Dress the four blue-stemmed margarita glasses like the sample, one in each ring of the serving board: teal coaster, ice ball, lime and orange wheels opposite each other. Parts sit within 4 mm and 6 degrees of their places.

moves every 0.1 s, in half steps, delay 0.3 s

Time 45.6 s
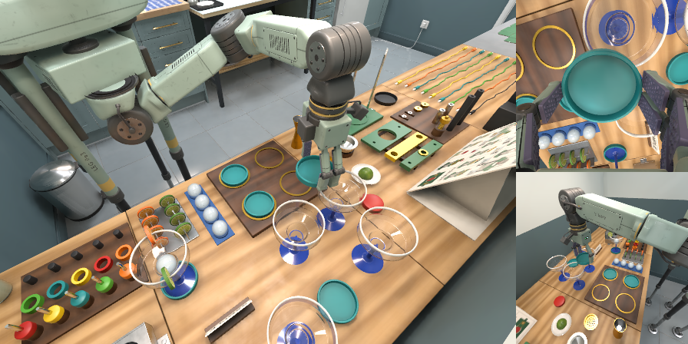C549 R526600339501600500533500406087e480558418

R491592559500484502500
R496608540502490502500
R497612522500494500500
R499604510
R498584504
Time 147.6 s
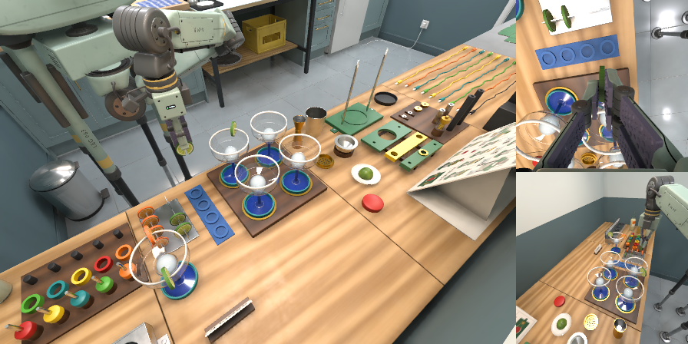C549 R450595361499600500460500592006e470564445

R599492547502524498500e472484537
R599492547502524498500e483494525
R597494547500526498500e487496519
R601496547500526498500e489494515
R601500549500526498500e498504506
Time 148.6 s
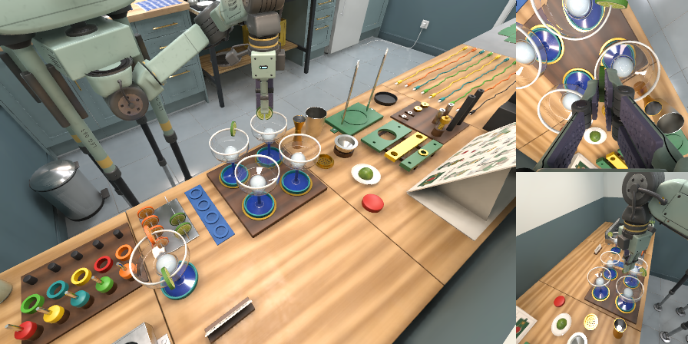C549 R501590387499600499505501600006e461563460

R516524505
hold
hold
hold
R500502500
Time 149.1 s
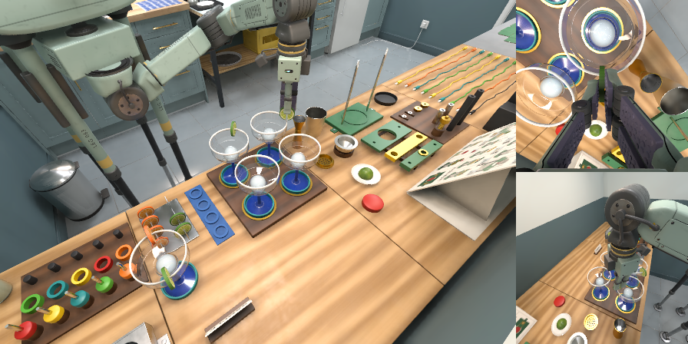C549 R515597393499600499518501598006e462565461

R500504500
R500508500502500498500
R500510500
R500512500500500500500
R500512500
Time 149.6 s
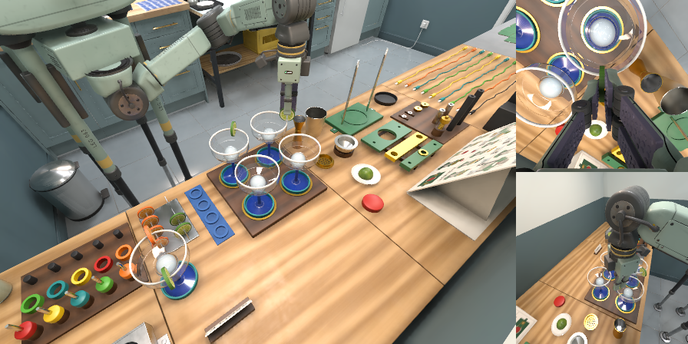C549 R515597393500600500518500598006e462565461

R500512500
R500512500
R500512500
R500510500
R500510500
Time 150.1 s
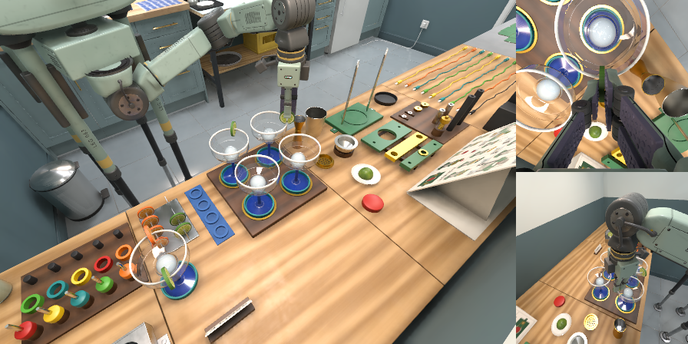C549 R515600393500600500518500598006e462566461

R500510500
R500512500
R500512500
R500510500
hold
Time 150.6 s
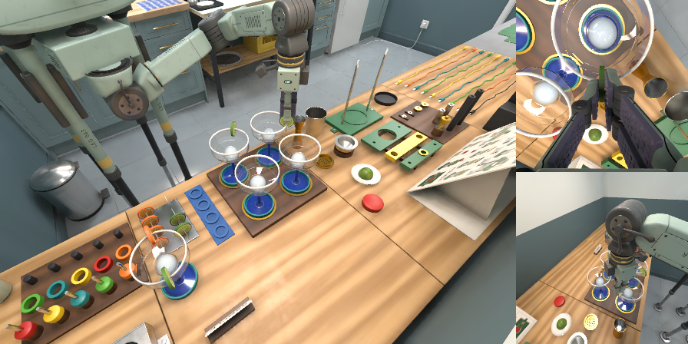C549 R515603393500600500518500598006e462568462

hold
hold
R500500500500500500515
hold
hold
hold
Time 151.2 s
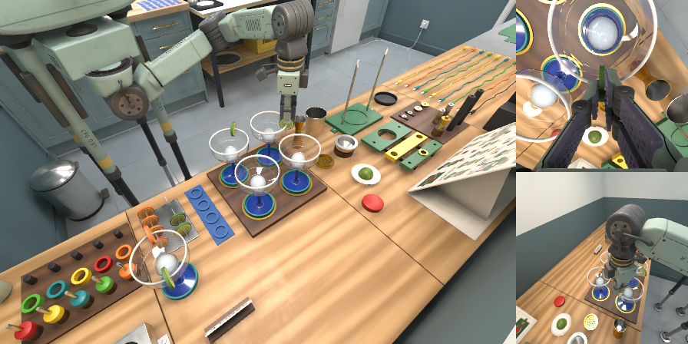C549 R515605393500600500518500598006e462569462

hold
hold
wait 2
R498478500
R496452496500498500500
R483430489500496500500
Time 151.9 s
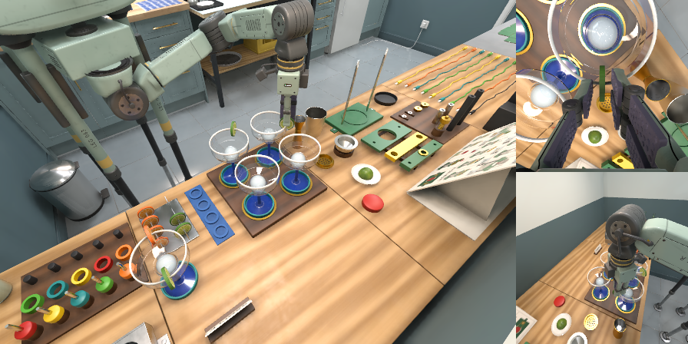C549 R515605393500600500518500598021e462569462

R471426477500492500500
R454442464500486500500
R438464453500482500500
R425492444500478500500
R419512438500476500500e493478490
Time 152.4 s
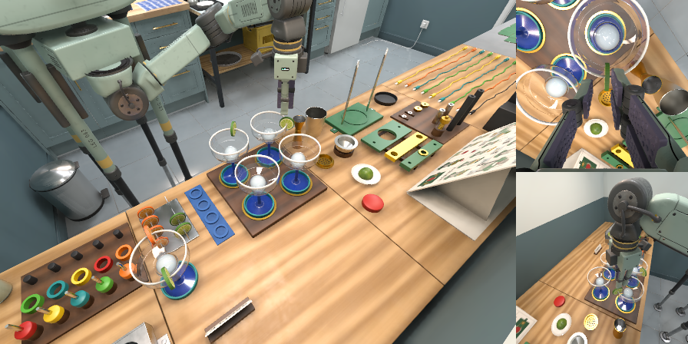C549 R513594392500600500516500599021e461562460

R415524436500474502500e493476486
R415528436500474502500
R415532436498474502500e513500477
R413532434498474502500e522510469
R417532436498474502500e530518460
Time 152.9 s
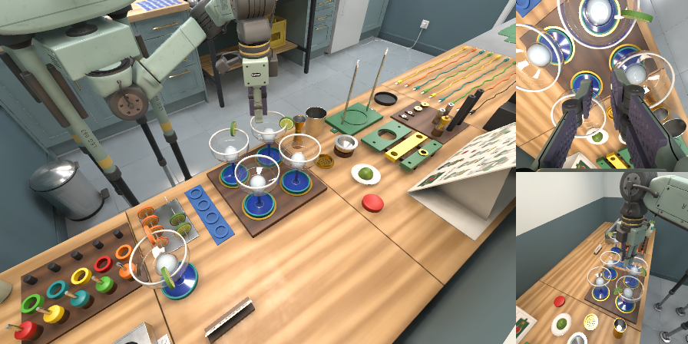C549 R492590376501600501494500600021e460555456

R417530436500476500500e530514452
R415534436500476500500e525506449
R415536436498474502500e529514440
R417540438498474502500e529516434
R419546438498476502500e532528426
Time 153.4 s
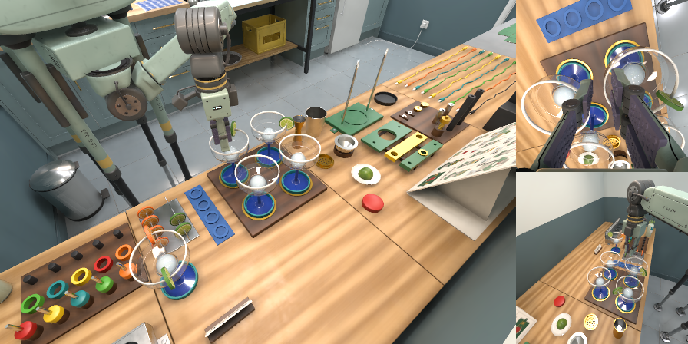C549 R471598359501600501472500596021e465556447

R423552442500478500500e526524425
R427562446500478500500e528538420
R435572451498480500500e524542429
R446582461498484502500e517534441
R467574476498490502500
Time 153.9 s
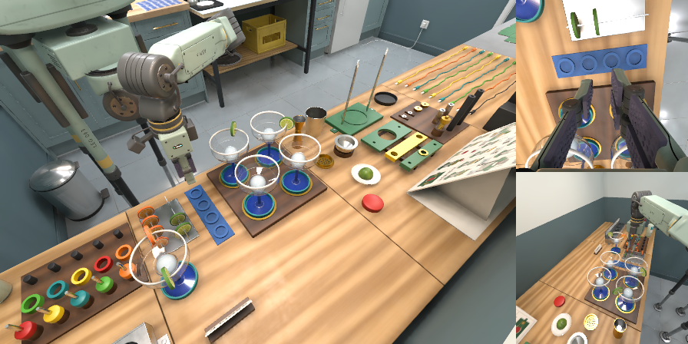C549 R449610343500600501451500587021e472560429

R485558489498494500500
R496532496
hold
hold
hold
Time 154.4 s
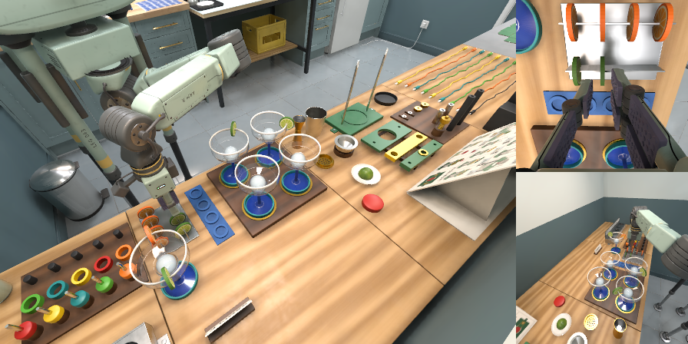C549 R438628334500600500441500581021e476568415

R500510500
R500520500500500502500
R500528502
R500530502
R498526500
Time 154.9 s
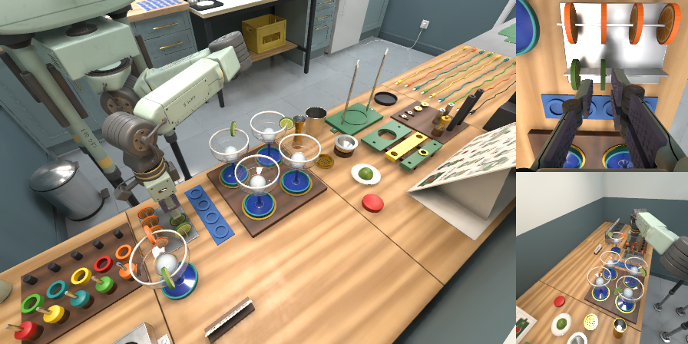C549 R437630334500600500441500580021e477569415

R498520500
R500512500
hold
hold
hold
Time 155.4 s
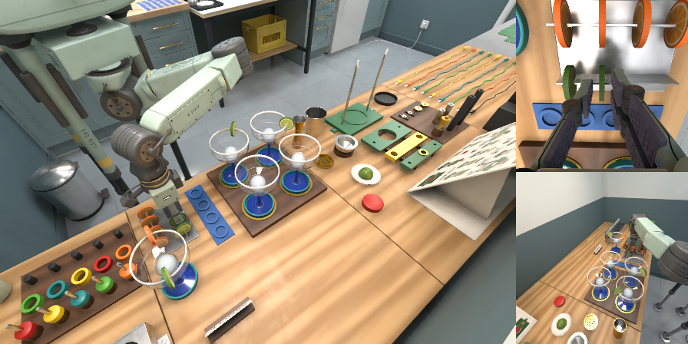C549 R437637334499600500441500581021e478572415

R500498500500500500486
hold
hold
hold
hold
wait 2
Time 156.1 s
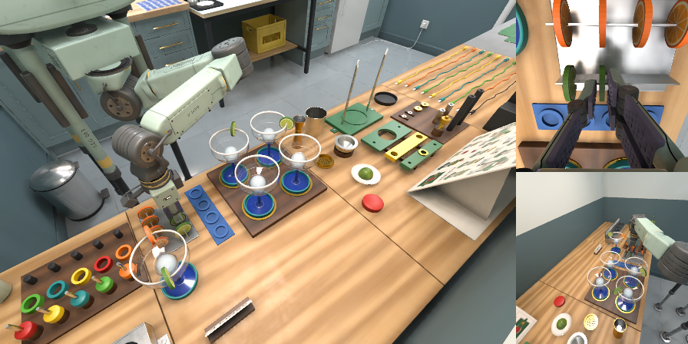C549 R437637334499600500441500581012e478572415

R500498500
R500488500
R500472500
R500452500
R502432500
R508412504500498500500
R523400511502494500500
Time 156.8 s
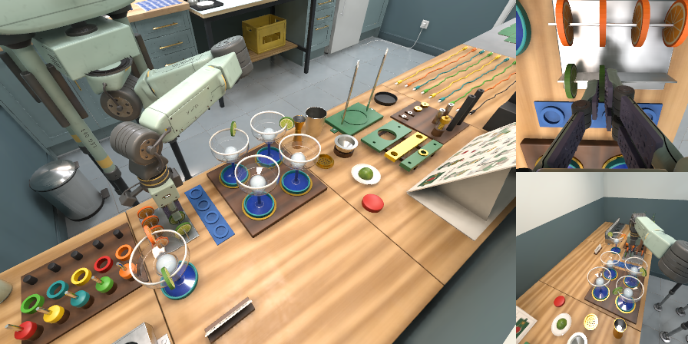C549 R437636334499600500441500581006e477571415

R541400522502490500500
R560410531500486500500
R574422540500482500500
R584438546500478500500
R593452547502476500500
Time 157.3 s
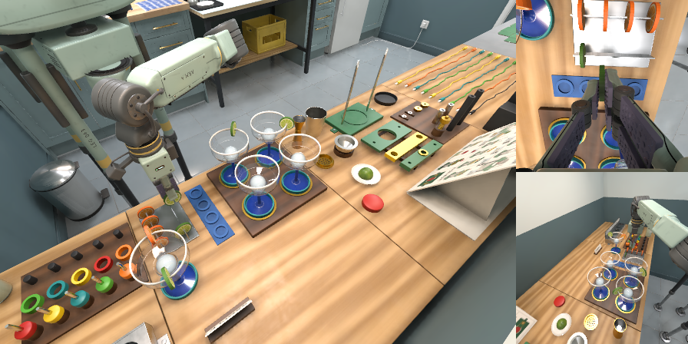C549 R440615335500600500438500579006e474562420

R599464549502476500500
R603472553502476498500
R603480553500474498500
R605484555500474498500
R603488553502474500500
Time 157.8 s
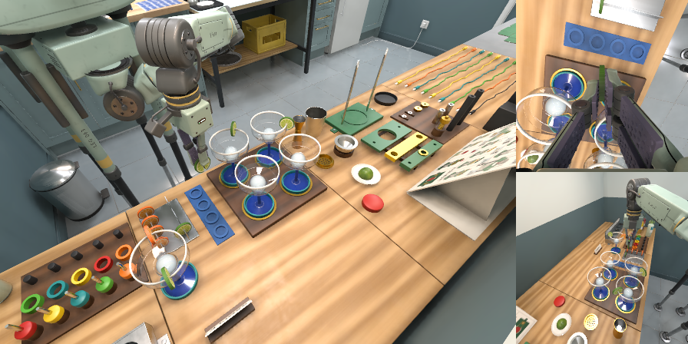C549 R464596348499600500424499565006e471560435

R603488555502474500500
R603490553500474498500
R603494553500474498500
R603498553502474498500
R601504551502476498500
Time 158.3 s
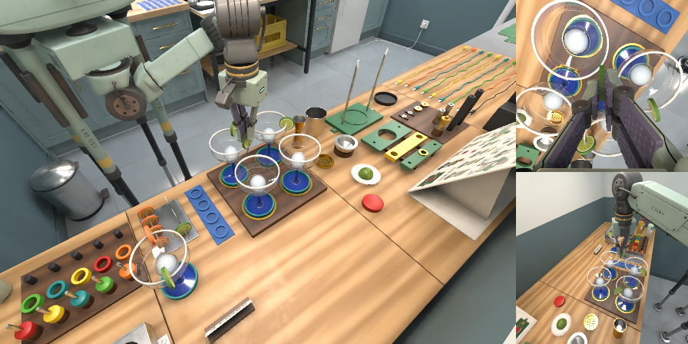C549 R491592363499600500411499545006e468561445

R599512549500476498500
R582524542500480498500
R553536525502486498500
R527532511
hold
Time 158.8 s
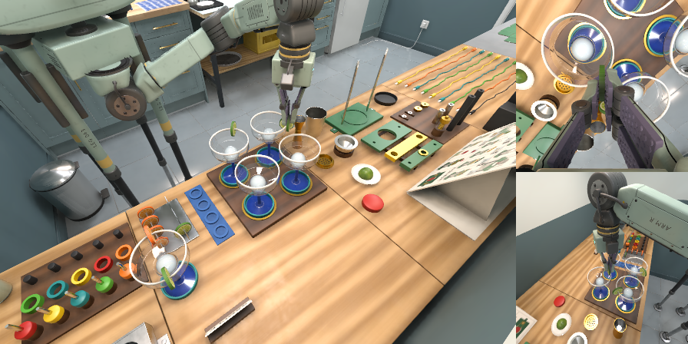C549 R517592377499600499403499524006e469563446

R502504500500500498500
hold
hold
R500502500
R498506500
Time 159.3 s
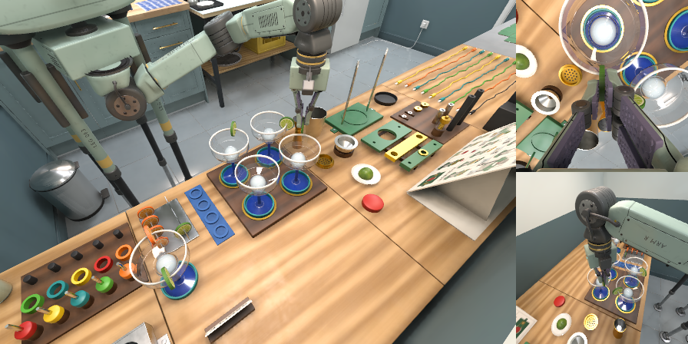C549 R524597381499600500402499518006e470565446

R498510500
R498510500
R500510500
R500512500
R500512500
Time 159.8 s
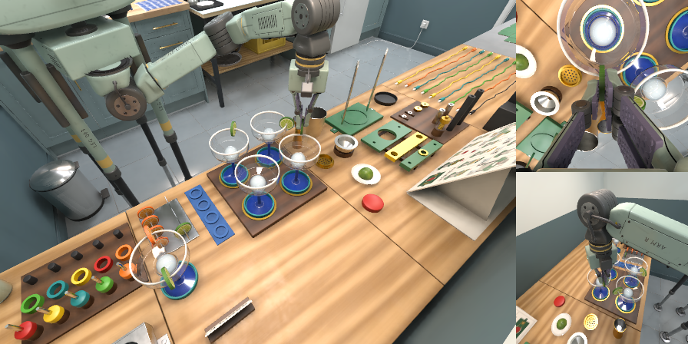C549 R524598381500600500402500518006e470566447

R500512500
R500510500
R500510500
R500510500
R500512500
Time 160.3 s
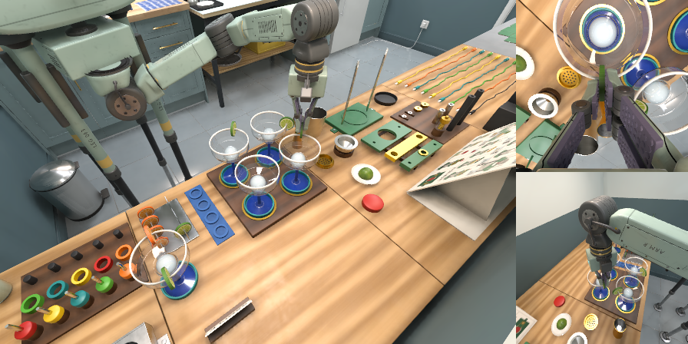C549 R524601381500600500402500518006e470567448

R500512500
R500510500
R500508500
hold
hold
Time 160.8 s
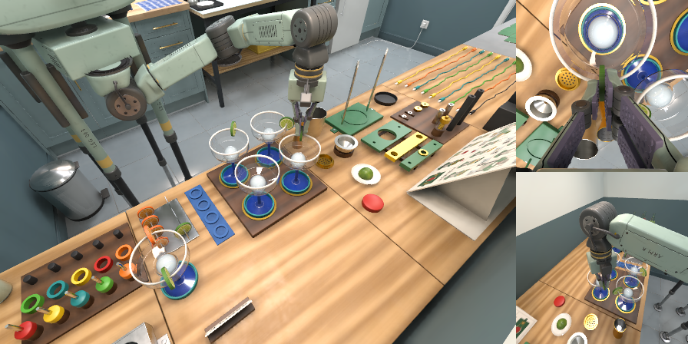C549 R524604381500600500402500518006e470569448

R500500500
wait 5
R500500500500500500515
hold
hold
hold
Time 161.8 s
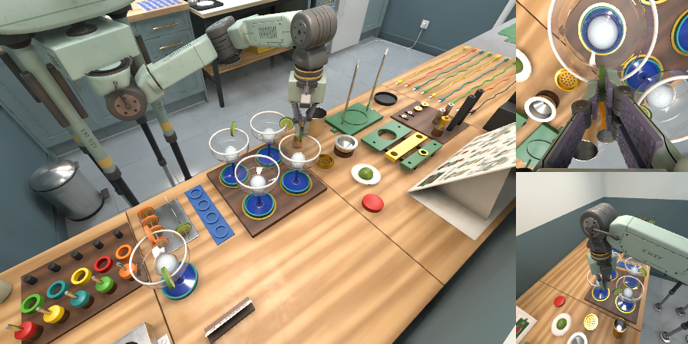C549 R524605381500600500402500518006e470569449

hold
hold
hold
hold
hold
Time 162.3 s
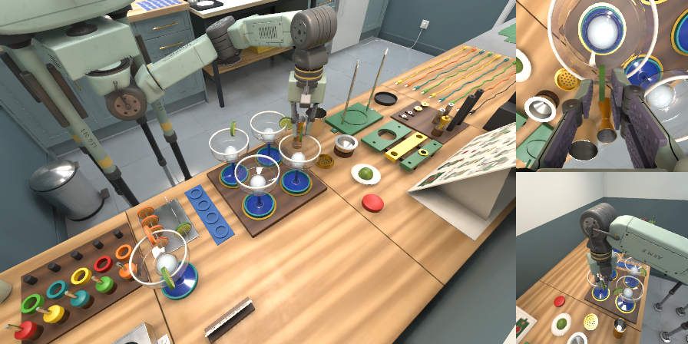C549 R524605381500600500402500518021e470569449

hold
hold
hold
hold
hold
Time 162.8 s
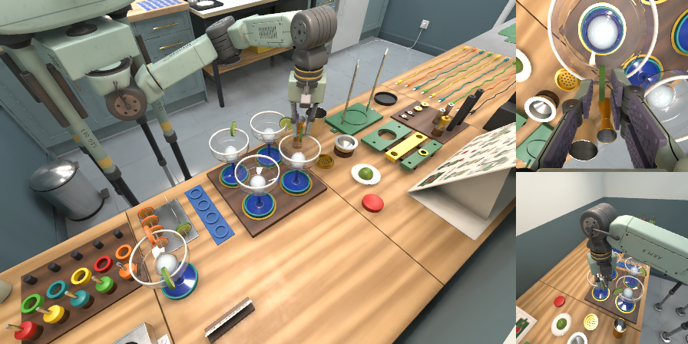C549 R524605381500600500402500518021e470569449

R498478500
R494454496
R483430489498504500500
R471426481496508500500
R452438470496514500500
R438464459494518500500
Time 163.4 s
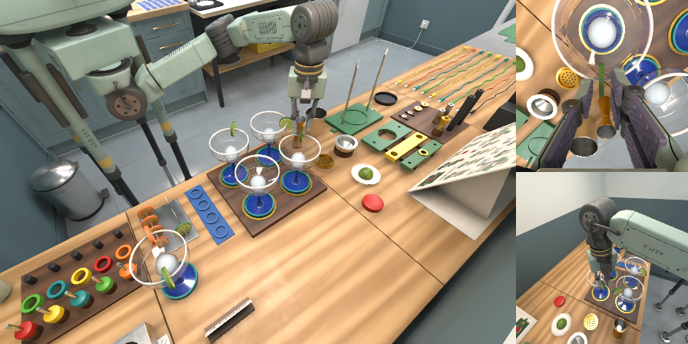C549 R523600380500600500402500518021e470567448

R423492448494522502500
R415512444492522504500
R413524442492524504500
R411530440490524505500
R411532440490524507500
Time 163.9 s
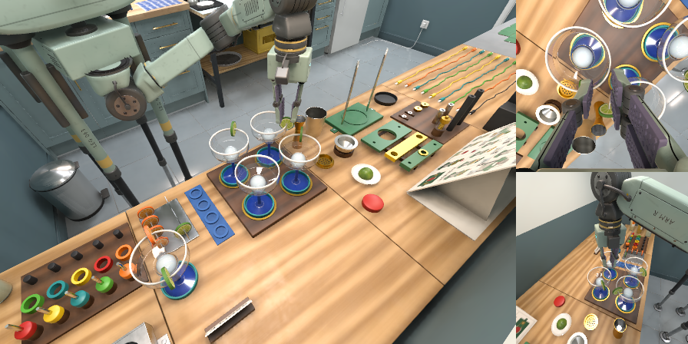C549 R512588373500600496404501528021e468562446

R411532440492524506500
R413532442492524506500
R413532442492524506500
R413534442492524506500
R415538444492524506500
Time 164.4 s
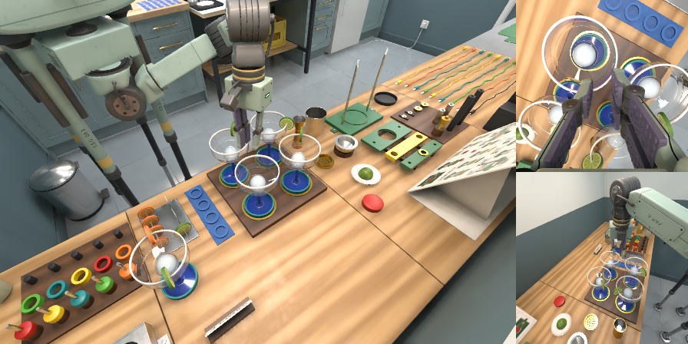C549 R487595356494599489413500550021e471567445

R413542444492524506500
R417546446494522506500
R421554448494522508500
R425562450494520508500
R436572457494518506500
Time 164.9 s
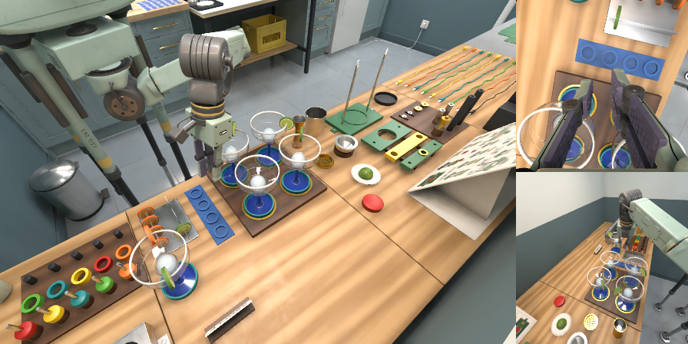C549 R467604342488598485425501566021e475573436

R444580465496516504500
R467572478
R483558489498504502500
R496532498
hold
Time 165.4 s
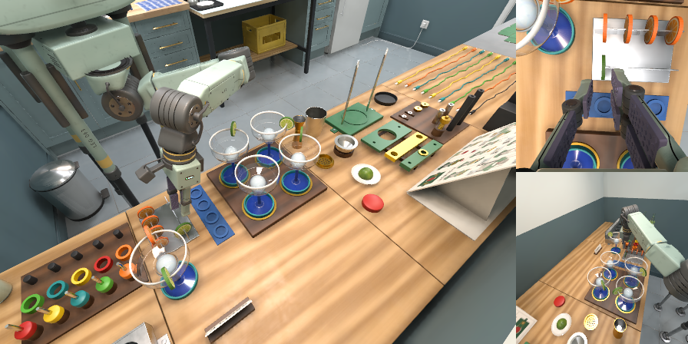C549 R446622328479597484439500579021e480582424

hold
hold
hold
R500510498
R498520498
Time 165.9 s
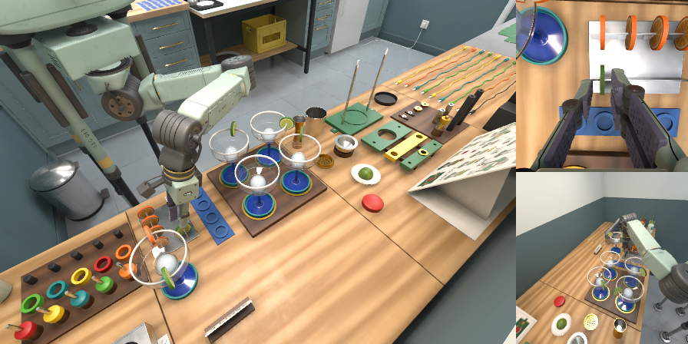C549 R444630327478596484441500581021e480586423

R498528498
R500530500
R500526502
R500520500
R500512500
hold
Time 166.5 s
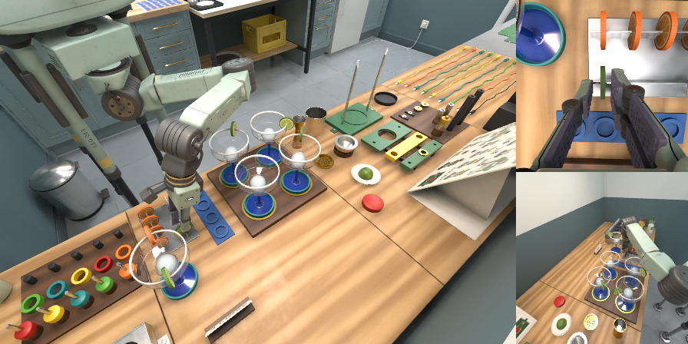C549 R444635327478596484441500581021e480589423

hold
hold
R500500500498500500486
hold
R500500500500500500500
hold
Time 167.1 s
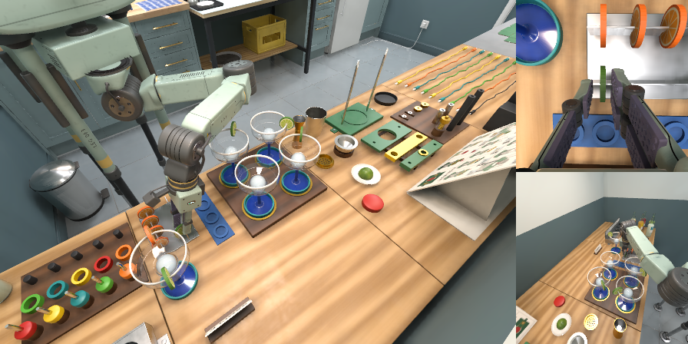C549 R444638327478596484441500581021e481590424

hold
hold
R500498500
R500496500
R500488500
R500474500
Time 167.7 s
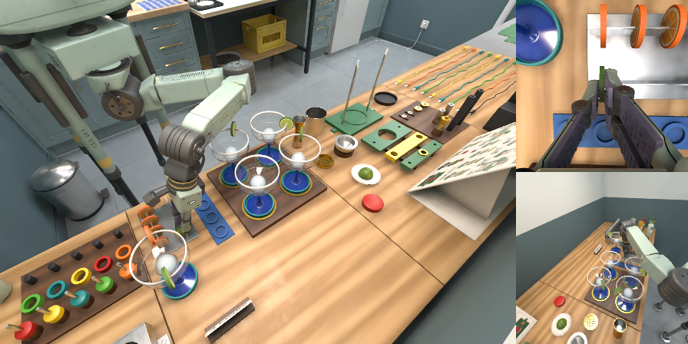C549 R444638327478596483441500581006e481590424

R500456500
R500438500
R510420503500504500500
R526406507500510500500
R547406512500518500500
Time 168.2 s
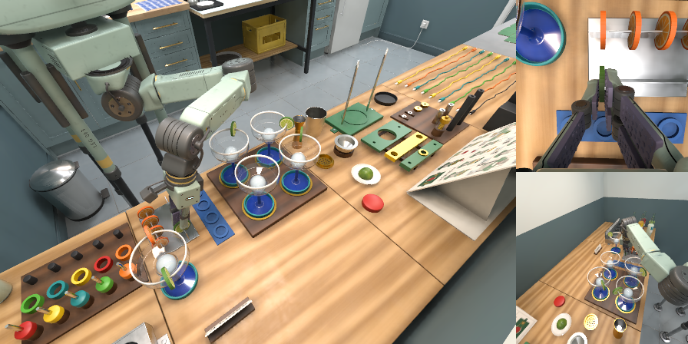C549 R444633327478596483441500581006e480588424

R563418515500524500500
R579428520502528500500e496478498
R587438524502532500500e490458505
R591448523500534500500e488454503
R597454523500534500500e486450497
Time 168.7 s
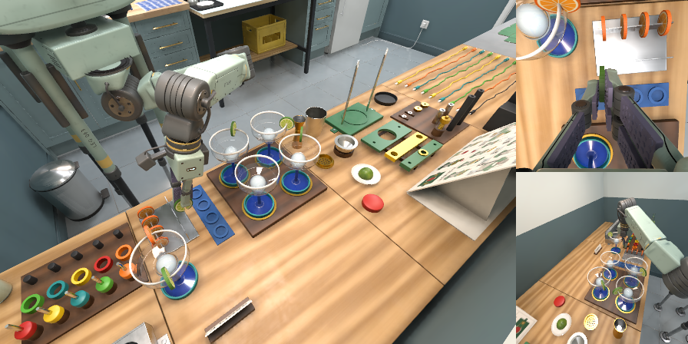C549 R453610329476596486450501587006e479579423

R599462523500536500500e489462487
R603464527500538498500e489458479
R605470527502538498500e490472470
R603476527502536498500e494482460
R597492523500534498500e494482460
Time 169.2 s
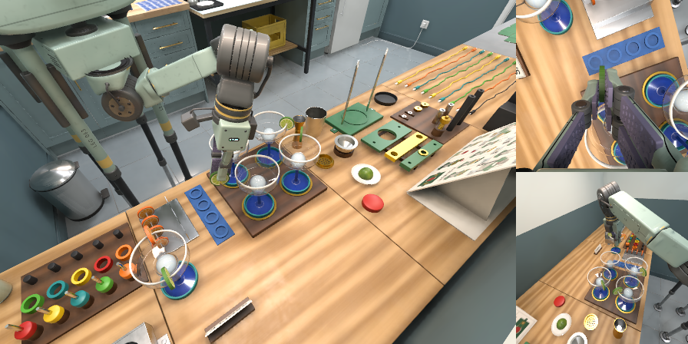C549 R477596336472596494479500598006e476569423

R587510522500532498500e490476466
R565524517502524496500e493486476
R541536510502514496500e502504492
R520536505500506498500e506512502
R508522502
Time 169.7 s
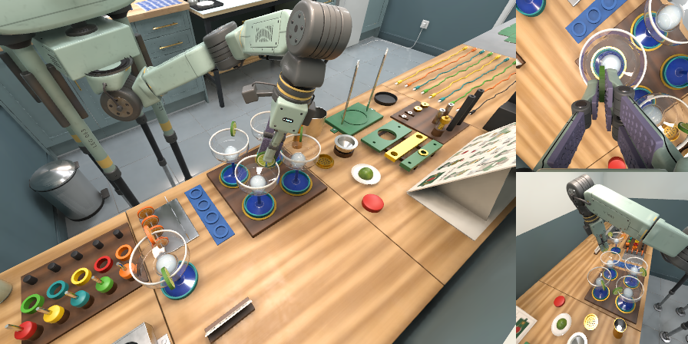C549 R502592343471596502511501599006e474562414

hold
hold
hold
R500502500
R500506502
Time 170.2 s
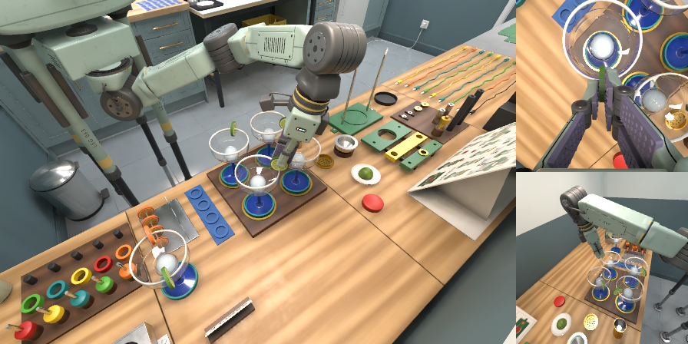C549 R508597344472596504518501598006e475563413

R500510502502502500500
R500512500
R500512498500500500500
R500512500
R500510502
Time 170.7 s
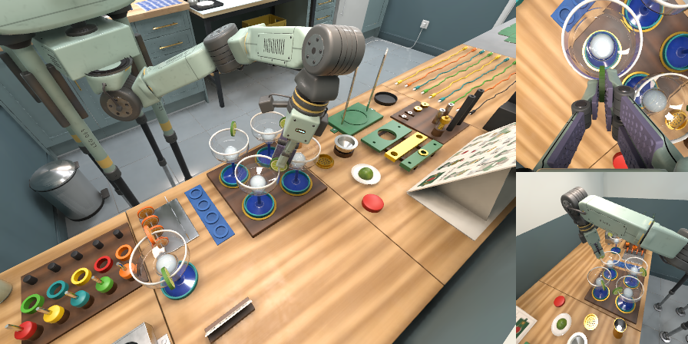C549 R508598344473596505518500598006e475564413

R500510500
R500510500
R500512500
R500512500
R500512500
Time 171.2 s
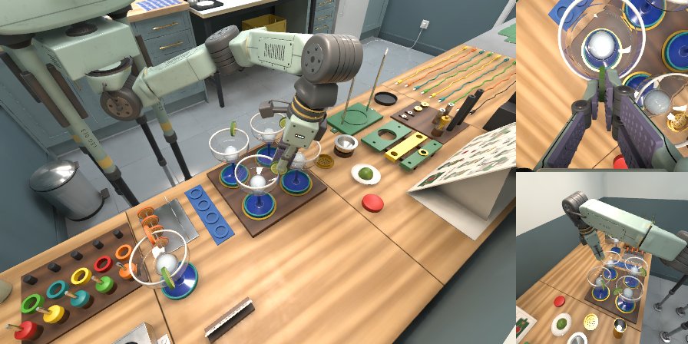C549 R508601344473596505518500598006e476565414

R500510500
R500510500
R500508500
hold
hold
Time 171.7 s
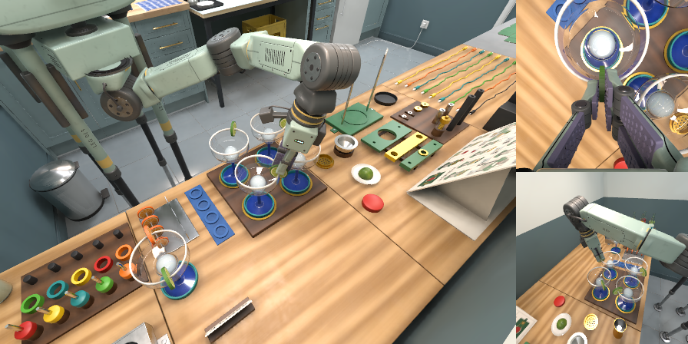C549 R508604344473596505518500598006e476567415

hold
R500500500500500500515
hold
hold
hold
hold
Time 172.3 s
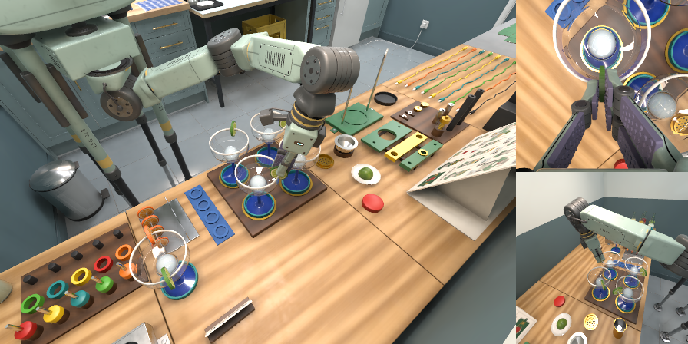C549 R508605344473596505518500598006e476567415

hold
hold
hold
R500478500
R498452500
R492426498500498498500
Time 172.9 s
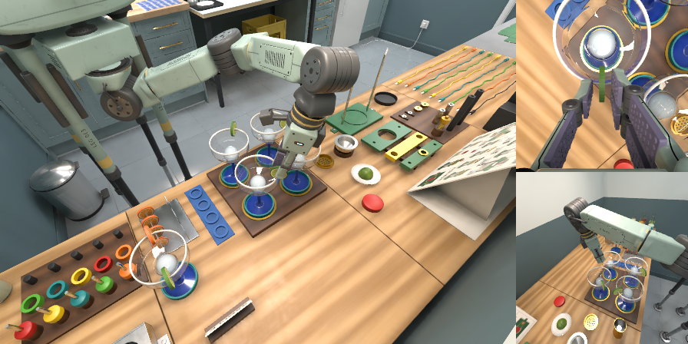C549 R508605344473596505518500598021e476567415

R484418497500496498500e477448487
R470432496500492498500e476448503
R454458494500488496500
R433494491500482494500
R419520490500480494500
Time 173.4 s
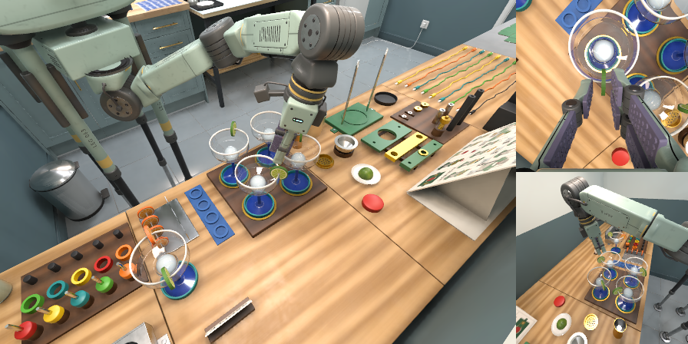C549 R506592344474596504516500599021e473560412

R407536489500476494500e497502556
R403540487498474492500e502512548
R399542487500474492500e506520538
R399542487500474492500e507520526
R401540487500474494500e511524511
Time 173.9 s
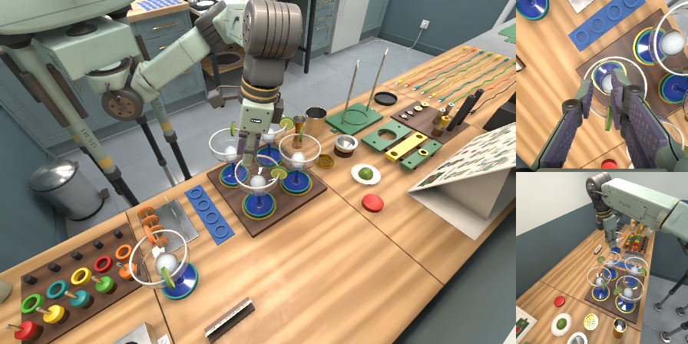C549 R486592341480598500498499600021e470554422

R399542487500472494500e510522501
R401542487502474492500e511522489
R401542487502474492500e511518477
R401544487502474494500e512520465
R403546489504474494500e510514455
